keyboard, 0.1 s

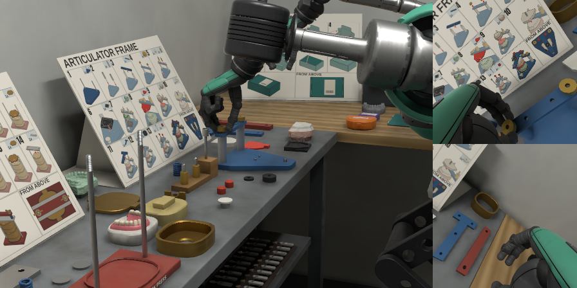R 168 304 1882, 0 100 1, -92 -1 38, 30, tips 15 24 124, 24 69 125, 6 70 125, -10 40 66, -22 39 59. L 8 378 1519, 0 100 -1, 91 0 -42, 15, tips 16 -31 124, 24 -61 125, 6 -61 125, -10 -41 57, -22 -41 52. Base. Camera 479, 0 27 96, 100 1 0

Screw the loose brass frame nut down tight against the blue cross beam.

L> e10 x14 thumb 0 2 1 middle 1 -1 1 ring -1 -1 0 little 0 -1 -1
